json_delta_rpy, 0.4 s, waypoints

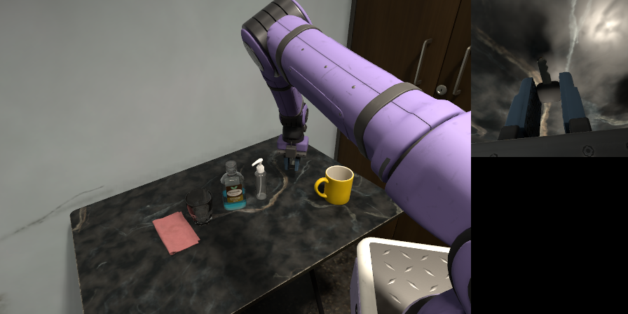R 512 -733 52, 1 0 -100, -100 4 -1, 23. Camera 427 132 643, 26 -80 -54, -96 -26 -8

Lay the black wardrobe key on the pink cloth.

{"arm": {"position": {"x": 40.6, "y": 7.3, "z": 82.7}, "rotation": {"roll": -0.6, "pitch": 1.0, "yaw": 6.3}, "grip": 0.00}}
